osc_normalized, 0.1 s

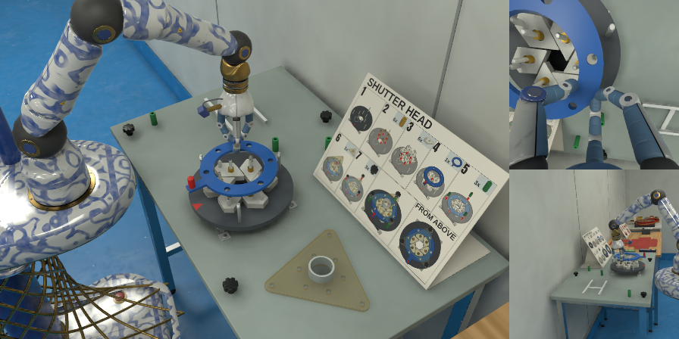R 494 -13 116, -9 -9 -99, 20 97 -11, 16, tips 0 -35 145, 4 5 143, -5 5 142. Base. Camera 278 -1025 994, 18 70 -69, 96 -29 -4

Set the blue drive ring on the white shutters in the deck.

[0.004, 0.003, -0.014, -0.007, 0.005, 0.007, 0.43, 0.000, 0.000, 0.000, 0.000, 0.000, 0.000, 0.000, 0.000, 0.000, 0.000, 0.000, 0.000]
